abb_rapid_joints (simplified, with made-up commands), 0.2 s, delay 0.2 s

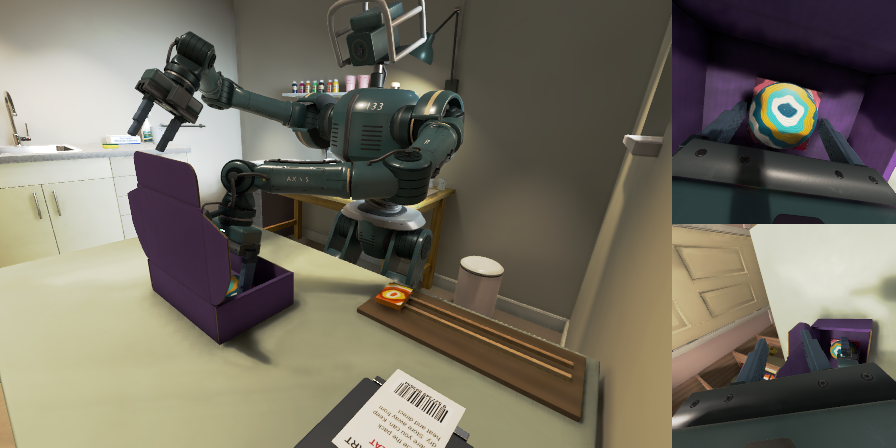R joints 105 34 -88 88 74 -80 -35, 608 -148 285, 57 2 -82, -82 -2 -57, 46. L joints 74 15 -82 71 62 -81 -122, 580 52 25, 24 0 -97, 2 -100 0, 100. Torso joints 407. Base. Camera 864 557 342, -73 -60 -32, -65 76 4
T_ROB_R: MoveAbsJ [105.4,33.6,-87.8,88.2,74.5,-80.1,-35.5], v10, fine, tool0;
T_ROB_R: g_MoveTo 46.0;
T_ROB_L: MoveAbsJ [74.1,14.5,-82.1,70.9,62.4,-80.7,-122.1], v10, fine, tool0;
T_ROB_L: g_MoveTo 99.8;
Set_torso [406.7];
Set_base [0.0,0.0,0.0];

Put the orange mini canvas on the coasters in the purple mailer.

T_ROB_R: MoveAbsJ [105.5,33.5,-87.9,88.2,74.5,-80.2,-35.5], v10, fine, tool0;
T_ROB_L: MoveAbsJ [79.0,18.1,-78.5,77.9,66.0,-88.2,-120.5], v300, fine, tool0;
T_ROB_L: g_MoveTo 75.8;
Set_base [0.0,0.2,0.0];
